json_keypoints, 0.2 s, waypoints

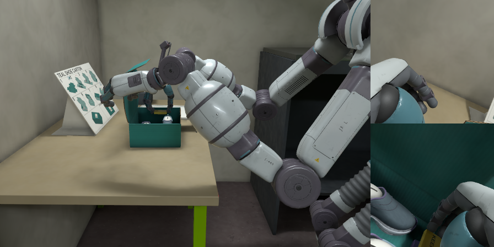R 823 -166 879, 0 -1 -100, 98 22 -1, 52, tips 20 15 153, 30 87 155, 5 88 154. L 845 191 1004, 49 -66 -58, -80 -60 0, 44, tips 22 -26 153, 30 -90 155, 5 -91 155. Base. Camera 441 1116 1217, 19 -94 -29, -98 -20 1
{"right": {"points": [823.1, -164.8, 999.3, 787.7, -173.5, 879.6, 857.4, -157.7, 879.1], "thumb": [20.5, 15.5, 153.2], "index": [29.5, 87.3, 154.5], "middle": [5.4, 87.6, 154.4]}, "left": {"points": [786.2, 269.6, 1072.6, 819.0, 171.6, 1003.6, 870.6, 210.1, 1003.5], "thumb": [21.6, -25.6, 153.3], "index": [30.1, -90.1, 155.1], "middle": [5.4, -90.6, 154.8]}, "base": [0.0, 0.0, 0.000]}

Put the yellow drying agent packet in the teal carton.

{"right": {"points": [825.5, -167.8, 965.3, 797.8, -174.4, 845.3, 853.5, -161.9, 845.4], "thumb": [20.6, 27.6, 152.2], "index": [29.2, 80.2, 153.6], "middle": [5.6, 83.2, 153.3]}, "left": {"points": [786.2, 269.6, 1072.8, 818.9, 171.6, 1003.8, 870.7, 210.1, 1003.8], "thumb": [21.7, -25.4, 153.4], "middle": [6.1, -90.2, 154.8]}, "base": [0.1, 0.1, 0.000]}
